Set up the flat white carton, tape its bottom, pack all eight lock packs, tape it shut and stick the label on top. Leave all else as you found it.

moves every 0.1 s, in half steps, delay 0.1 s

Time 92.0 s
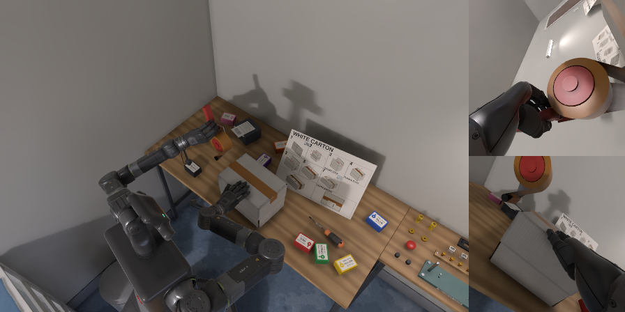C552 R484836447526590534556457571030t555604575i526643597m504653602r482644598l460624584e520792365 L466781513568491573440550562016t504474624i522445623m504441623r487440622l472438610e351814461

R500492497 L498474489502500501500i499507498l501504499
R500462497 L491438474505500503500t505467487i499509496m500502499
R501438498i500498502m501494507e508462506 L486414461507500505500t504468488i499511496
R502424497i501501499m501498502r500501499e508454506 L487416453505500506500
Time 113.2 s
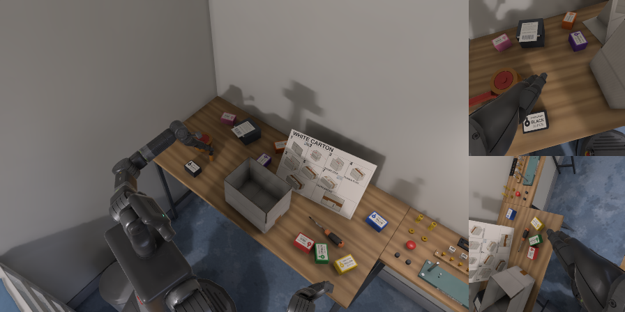C552 R549796349489538592565573477029t555604575i527643597m505653602r482645597l461621588e505809261 L442840513506587450446461425030t555396574i527357597m504347602r482355597l460377585e366806473

R520444335504520483500e444534485 L415514540539546504500l500500501
R514458377503514490500e463516486 L436510528528534503500
R506480440e484504491 L471504513513516502500
R504496488500502500500e497500498 L497500505l500500499
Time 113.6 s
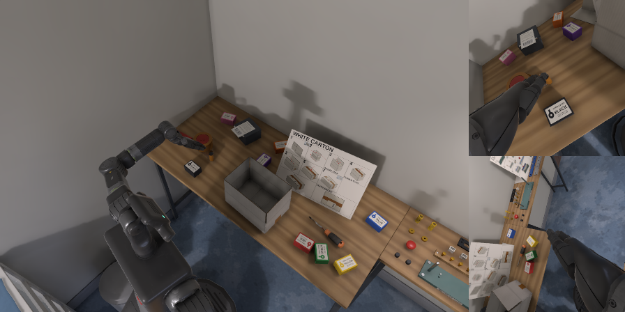C552 R552787322503536593568568472029t555604575i527643597m505653602r482645597l461621588e495816258 L427843520494595470428475435030t555396574i527357597m504347602r482355597l460377585e354800471

Ll500501500
R503500502500500500500
L500500500500500500500
Ll500499500
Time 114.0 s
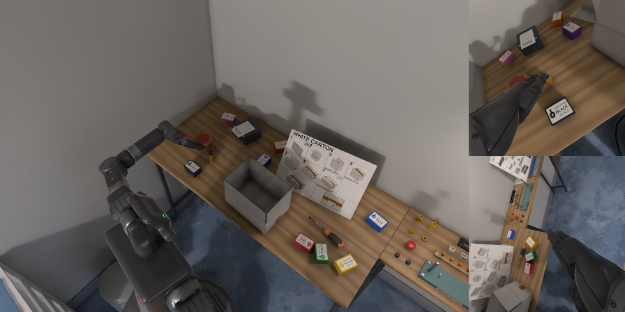C552 R552787323503536593568568472029t555604575i527643597m505653602r482645597l461621588e495816258 L428843521494595470429474435030t555396574i527357597m504347602r482355597l460378585e354800471

Lt509506503i499504505m500502502
L503498500t522530519i498512513m500511511r501505505l501501501
Lt516559537i496527522m500522517r502512511l503506507
Lt484583545i496528520m500533519r504526519l507511512
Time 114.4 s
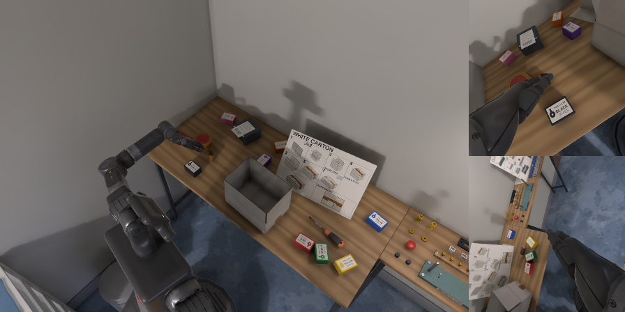C552 R552787322503536593568568472029t555604575i527643597m505653602r482645597l461621588e495816258 L428843520494595470429475435045t576424593i525370610m504358613r483361603l461379587e354800471

Lt446586532m500530512r504529518l509512512
Lt449559513i498513506m500520506r503522511l508512510
Lt466531500m500512502r501513505l505508506
Lt486512497
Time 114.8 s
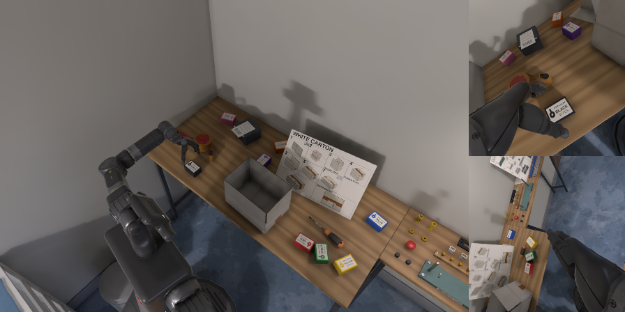C552 R552787322503536593568568472029t555604575i527643597m505653602r482645597l461621588e495816258 L428843520494595470429475435096t523508625i521393624m504390625r487391621l471394601e354800471

L502500501t492498500i500504501m500506500r500505501l501503502
L500506503t496489501i500508502m500509500r500509500l501506504
L498512503t498492501i500509501m500512500r500512500l501509505
L498516503t499495500m499511500r500510500l501508504
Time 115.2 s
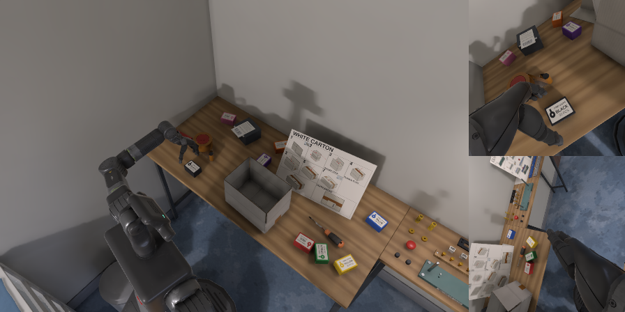C552 R552787322503536593568568472029t555604575i527643597m505653602r482645597l461621588e495816258 L428844521494595470429475435086t515502625i521401626m505401625r487401621l472401605e354800471

L498516503t500497500i500504500m499505500
L499518504t500501500i500501500m499500500l500502501
L498518503t500495501i500503501m500501500r500501500
L498522503t500500499i500501500
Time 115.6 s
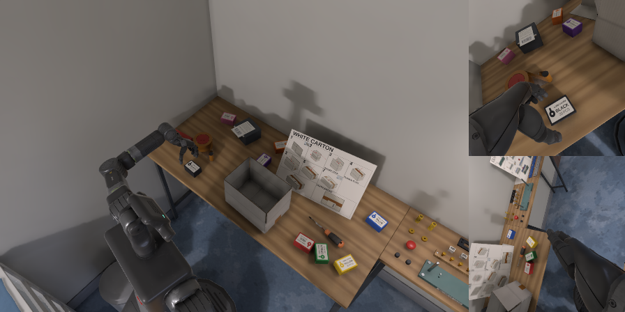C552 R552787322503536593568568472029t555604575i527643597m505653602r482645597l461621588e495816258 L427848521494595470428474435080t515500625i521405626m504406625r487407621l472406607e354802470

L498528503t500498500i500501500m501501500
L500542503t500493500i500504500m500502500
L502554501t500498500i500502500m500503500r500503500l500502501
L503562500t500498500i500503500m500503500l500503501
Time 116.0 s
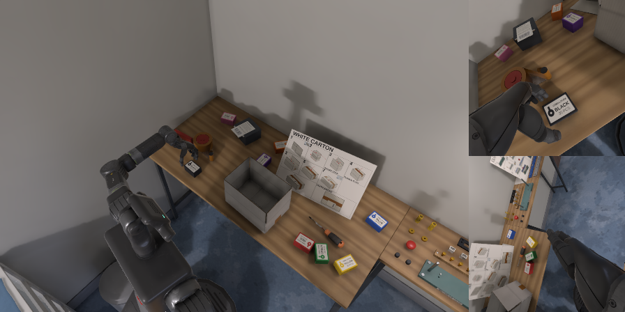C552 R552787322503536593568568472029t555604575i527643597m505653602r482645597l461621588e495816258 L427855522494595470429475435071t515495625i521409626m504408625r487408621l472406608e355805469

L500560500t500499500i500501500m500501500
L500542500t500492500i500504500m500502500
Lt500502500i500499500m500501500
Lt500497500i500502500m500503500
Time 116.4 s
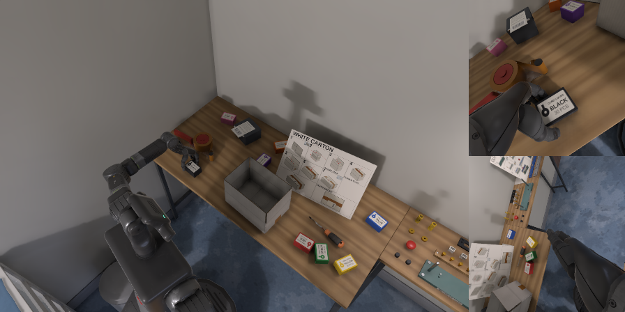C552 R552787322503536593568568472029t555604575i527643597m505653602r482645597l461621588e495816258 L427864522494595470429474435066t515491625i521411626m504410625r487410621l472409608e356808468

R503500500 Lt500501500i500501500r500503500l500504501
L502498501t500498500i500503500m500505500r500505500l500507501
Lt500498500i500503500m500505500r500505500l500507501
Li500503500m500505500r500505500l500505500
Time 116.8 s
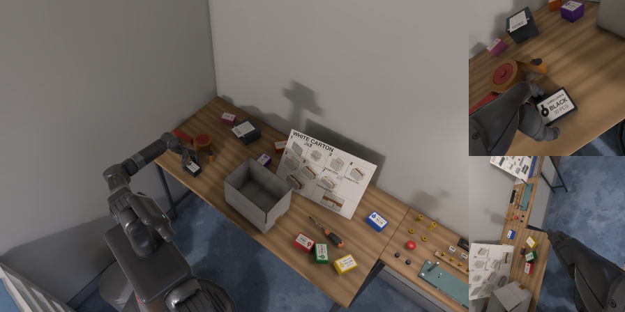C552 R552787322503536593568568472029t555604575i527643597m505653602r482645597l461621588e495816258 L427864522494595470429475435064t515492625i521412626m504414625r487413621l472415609e356809467

Li500503500m500505500r500505500l500504500
Lt500498500i500503500m500505500r500505500l500504500
Li500503500m500505500r500505500l500504500
Lt500502500i500504500m500500499r500505500l500504500
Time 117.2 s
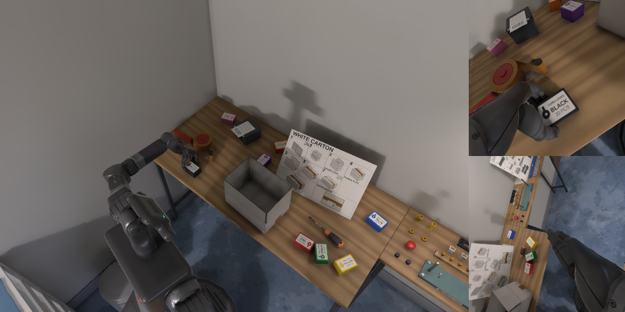C552 R552787322503536593568568472029t555604575i527643597m505653602r482645597l461621588e495816258 L427864522494595470429475435057t516490625i521417626m504420626r487420621l472421609e356809467

Li500504500r500505500l500504500
Li500504500r500505500l500504500
Lt500502499i500505499r500505500l500504500
Li500505500m500500501r500505500l500504500
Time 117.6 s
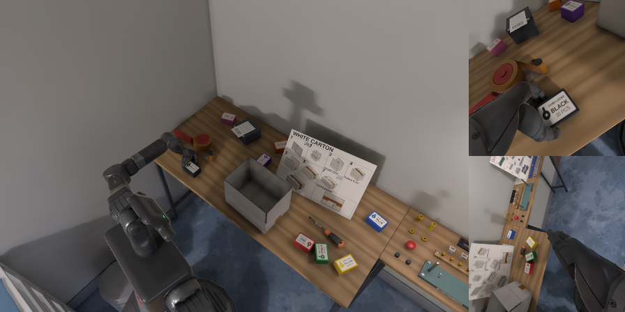C552 R552787322503536593568568472029t555604575i527643597m505653602r482645597l461621588e495816258 L427864522494595470429475435058t515493625i521421626m504419625r487426622l472426609e356809467

Lt500498500i500501500r500499500l500497500
Lt500489500i500502500m500502500r500497500
Lt500482499i500505499m500504499r500498500
Lt501482499i500508499m500504499
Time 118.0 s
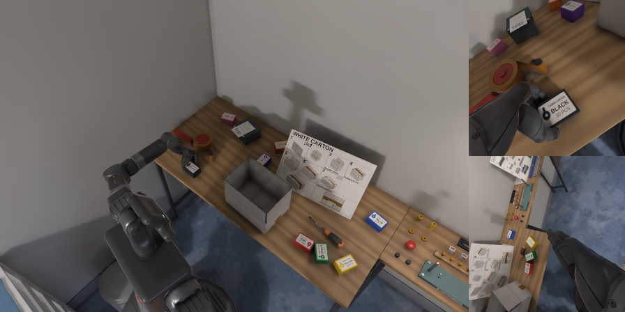C552 R552787322503536593568568472029t555604575i527643597m505653602r482645597l461621588e495816258 L427864522494595470429475435055t515491624i521422626m504420625r487425622l472424610e356809467

Lt501482498i500514498m500507499
Lr500505500l500504500
hold
Li499514498r500503500
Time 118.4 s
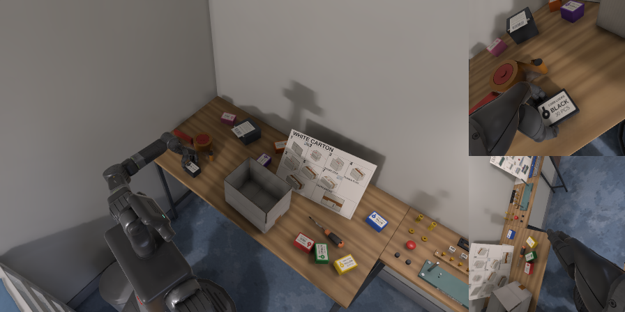C552 R552787322503536593568568472029t555604575i527643597m505653602r482645597l461621588e495816258 L427864522494595470429475435052t515488624i521422626m504422625r487427622l472425609e356809467

Lt502482498
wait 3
L503502502
L502502504
hold
